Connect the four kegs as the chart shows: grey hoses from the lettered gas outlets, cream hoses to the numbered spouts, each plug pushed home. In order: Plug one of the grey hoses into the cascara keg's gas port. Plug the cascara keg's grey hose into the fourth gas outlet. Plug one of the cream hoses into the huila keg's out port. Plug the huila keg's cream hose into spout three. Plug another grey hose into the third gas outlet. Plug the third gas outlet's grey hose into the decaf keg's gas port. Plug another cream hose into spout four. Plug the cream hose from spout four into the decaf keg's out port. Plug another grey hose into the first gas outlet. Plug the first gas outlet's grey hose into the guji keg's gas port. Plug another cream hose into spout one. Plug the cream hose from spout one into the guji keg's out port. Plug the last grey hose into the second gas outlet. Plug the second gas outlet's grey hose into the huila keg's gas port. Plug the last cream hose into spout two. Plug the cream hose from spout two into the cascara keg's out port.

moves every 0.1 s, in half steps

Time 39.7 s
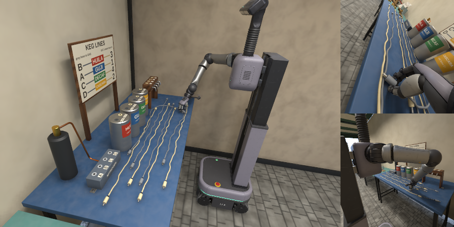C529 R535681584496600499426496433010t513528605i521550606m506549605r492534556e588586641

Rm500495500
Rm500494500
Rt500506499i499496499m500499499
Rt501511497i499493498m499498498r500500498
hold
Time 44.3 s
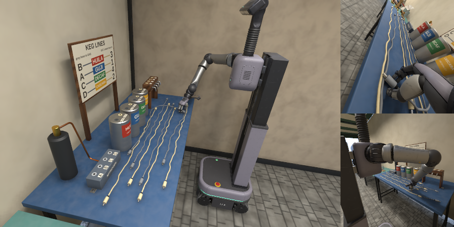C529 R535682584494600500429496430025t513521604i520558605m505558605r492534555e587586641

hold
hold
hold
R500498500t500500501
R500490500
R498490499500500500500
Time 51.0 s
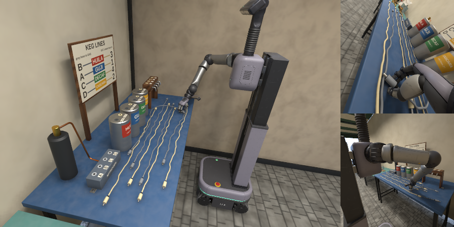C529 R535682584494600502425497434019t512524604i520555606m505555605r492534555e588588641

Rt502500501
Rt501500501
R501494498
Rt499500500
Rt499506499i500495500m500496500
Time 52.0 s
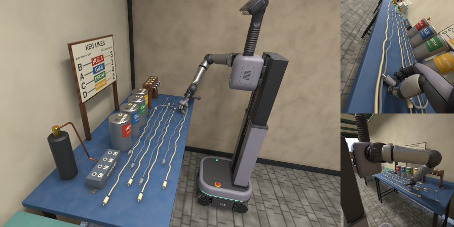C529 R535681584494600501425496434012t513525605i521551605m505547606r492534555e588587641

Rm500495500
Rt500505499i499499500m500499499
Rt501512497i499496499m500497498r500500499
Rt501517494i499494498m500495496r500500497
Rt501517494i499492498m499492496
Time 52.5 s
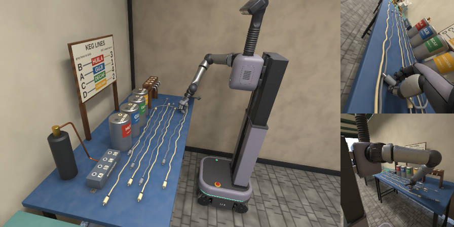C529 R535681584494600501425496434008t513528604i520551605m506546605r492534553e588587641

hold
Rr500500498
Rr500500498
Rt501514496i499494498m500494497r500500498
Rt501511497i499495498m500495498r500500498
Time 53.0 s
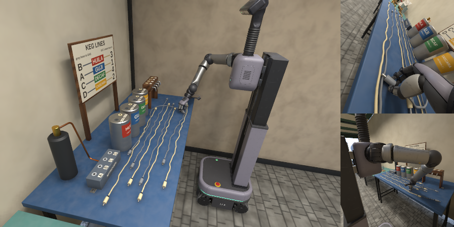C529 R535681584494600501425496434008t513528604i520550605m505546605r492534550e588587641

Rr500500498
hold
Rt501508497i499497499m500498498r500500501
Rt500501499i500501500m500504499r500500504
Rt500497500i500504500m500509500r500499505
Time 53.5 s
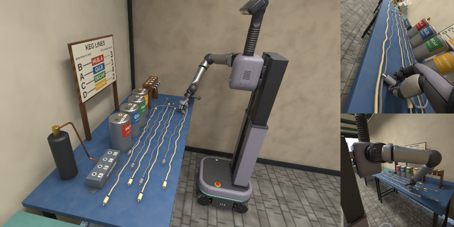C529 R535681584494600501425496434011t512527604i520552605m505549605r492534551e588587641

Rt500496500i500504500m500508500r500500505
Rt500496501i500503500
R501500498498500499500t500498500
R501506498490496490500
R498512499480492480500
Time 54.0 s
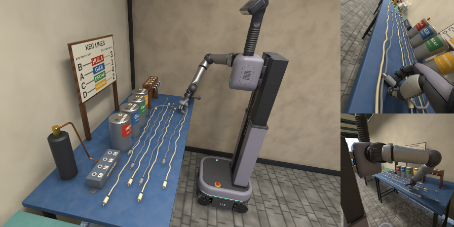C529 R535681583496600499425496434020t512523604i520556605m505555605r492534555e588586641

R497510500479494481500
R497506500487496487500
hold
Rt500501500
hold
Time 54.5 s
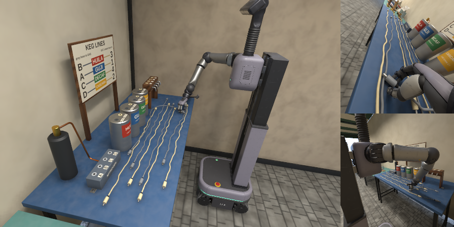C529 R535682583503600491427496432020t513523604i520556605m505555605r492534555e583583638

hold
R500500500
R500498500t500504500i500496500m500497500
Ri500495500m500496500
Rt500504500i500495500m500496500
Rt500504500i500495500m500496500
Rt500504500i500494500m500496500
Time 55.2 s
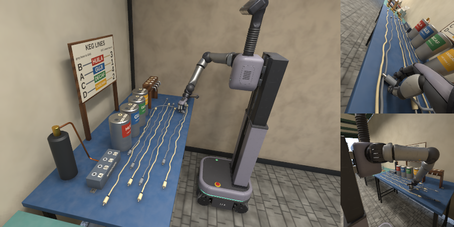C529 R535682584503600491427496432012t513527604i520551606m505551605r492534555e583583638

Rt500499500i500499500m500496500
R501498498m500496500
Ri499501499m500496500
Rm500496500
Rt500502500i500498500m500499500
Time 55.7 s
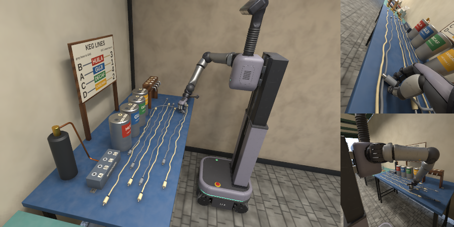C529 R535682584503600491427496432009t513526605i520550605m505545605r492534555e583583638

Rt500508498i499495499m500499499r500500499
Rt501514496i499492498m500497497r500500497
Rt501514495m500496497
Rt501509497i499494498
Ri499495498m500497499r500500498
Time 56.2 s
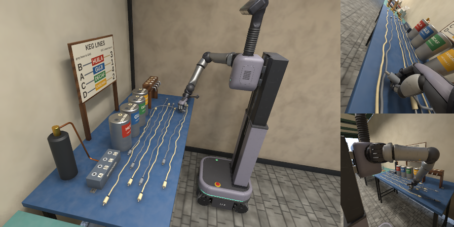C529 R535682584503600491427496432000t513536602i520545604m505542603r492534553e583583638

Rt500504499r500500498
Rr500500498
Rt500506498r500500498
Rt501508497i499497499r500500498
Rt501506498
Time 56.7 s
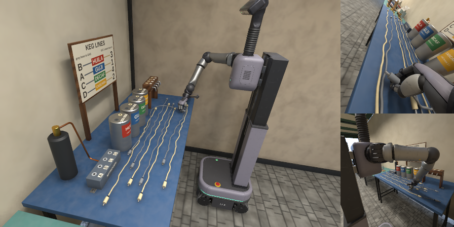C529 R535682584503600491427496432000t513535602i519544604m505541603r492534550e583583638

Rt500502500i500499500m500499500r500500501
Rt500499500i500501500m500501500
Rt500497500i500502500m500502500
Rt500496500i500503500m500504500
Rt500495500i500504500m500505500
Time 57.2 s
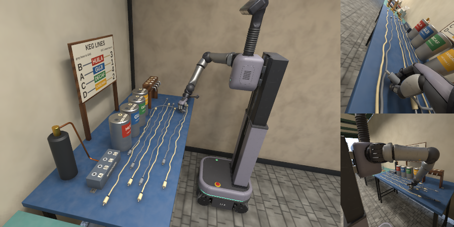C529 R535682584503600491427496432000t513532603i519546604m505543603r492534550e583583638

Rt500490501i501509500m500512501r500500502
Rt500490502i501509501m500512502r500500504
hold
Ri500504501r500500503
Rt500499500m500502500
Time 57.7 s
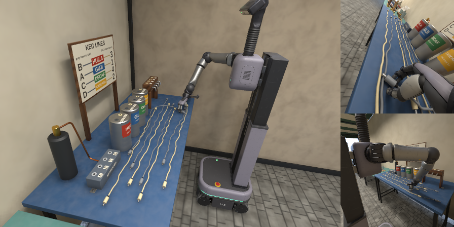C529 R535682584503600491427496432023t513521605i520556605m505556605r492534554e583583638

Rm500501500
R500496497
R500484497
R501468498
R501444498
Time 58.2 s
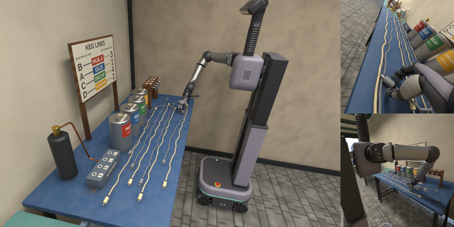C529 R535679583503600491427496432024t513521604i520557606m505557605r492534555e583581638

R501428498
R501440498
R501462498
hold
hold
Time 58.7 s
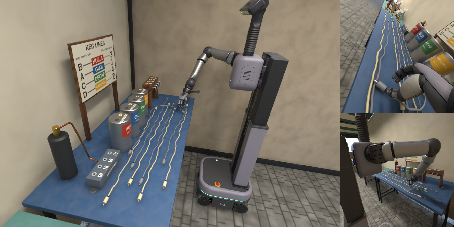C529 R535671584503600491427496432024t513521604i520557606m505557605r492534555e583572639

hold
hold
R501510496505500504500
R502522494508500509500
R502538494513500513500
R504546495515500517500e527572518
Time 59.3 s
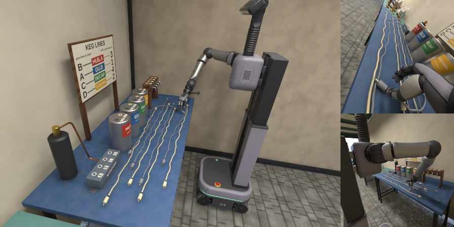C529 R535673583500600495427496432024t513521604i520557606m505557605r492534555e584576639

R502544497515500514500e521568511
R501538498
R501530498
R500526497
R501520498
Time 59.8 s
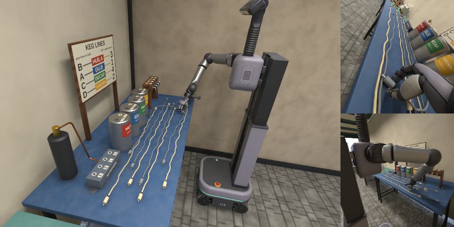C529 R535681583494600501427497432024t513521604i520557606m505557605r492534555e587586641

R500516497
hold
hold
hold
hold
R500498500
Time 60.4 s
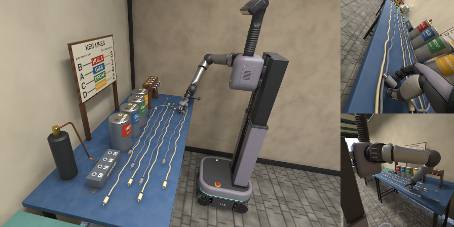C529 R535682583494600501427497432024t513521604i520557606m505557605r492534555e587587640

R500490500
Rt499500501
R501490498
hold
hold
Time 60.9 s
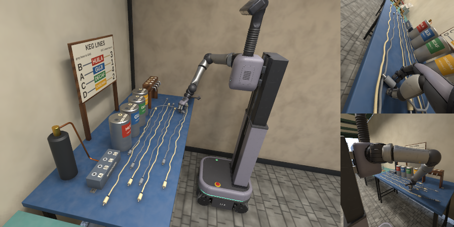C529 R535681583494600501427497432024t512521605i520557606m505557605r492534555e587586640

Rt500500499
Rt500507500i500495500m500497501
Rt500507500i500494500m500496501
Ri500494500m500495500
Rt500507500i500494500m500494500
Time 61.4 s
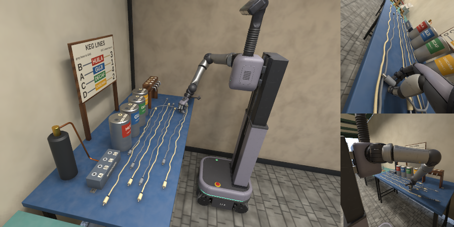C529 R535681583494600501427497432014t512526605i520552606m505553606r492534555e587586641

Rt500502499i500499499m500494499
Rm500494500
Rt501503499i499497499m500499500
Rt501512497i499494499m500499499
Rt502518495i499491498m500496497r500500498
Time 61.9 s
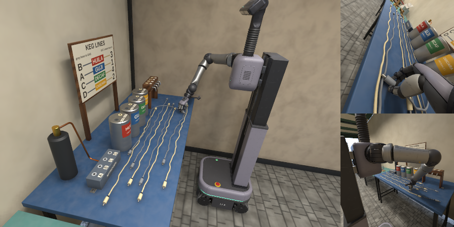C529 R535681583494600501427497432010t512528605i520552606m505549606r492534555e587586641

Rt502520493i498489497m500493496
Rr500500497
Rm499493497
Rr500500498
Rr500500498
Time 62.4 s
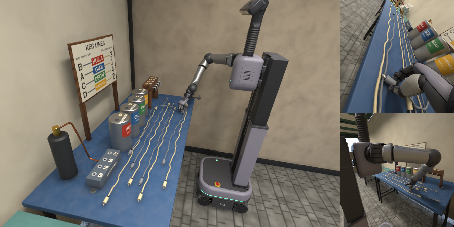C529 R535681583494600501427497432008t511530605i520551606m505549605r492534552e587586641

hold
Rr500500498
hold
R501498498r500501498
R501494498
R501486498
R500472497499496502500r500501499
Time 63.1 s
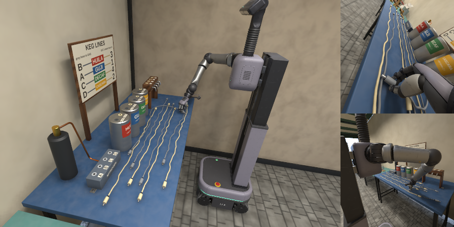C529 R535680583494600501427496432008t511530605i520552606m505549605r492535548e587585641

R498456496499492504500
R493434492497484510500
R490414487496474515500
R487392485494462521500
R482378481492454524500
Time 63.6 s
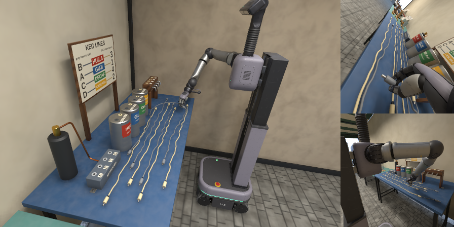C529 R533665581486599497439489422008t511530605i520552606m505549605r492536548e587575642

R480370480492448527500
R480368480492446527500
R476368482496446528500e507402480
R471370485501446528500e507404475
R463374489508448532500e504408468
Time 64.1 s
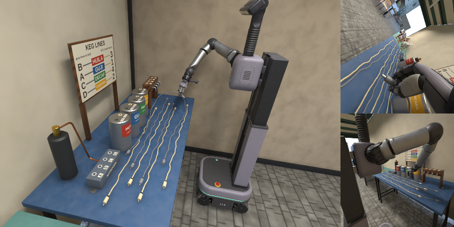C529 R527640578470595487473478406008t511530605i520552606m505549605r492536548e589556640

R454376495514448534500e502412461
R448380498520450536500e501418456
R443380502525452537500e501424453
R443386502525454537500e501436456
R446392501524456534500
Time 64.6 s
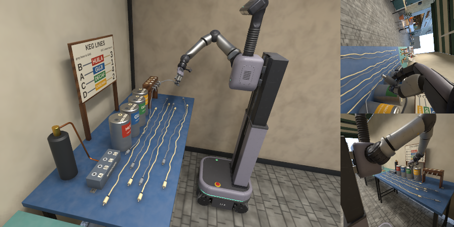C529 R516617578453587487509490401008t511530604i520552606m505549605r492536548e589541632

R456414501521464529500
R467434500516474522500
R480460500
hold
hold
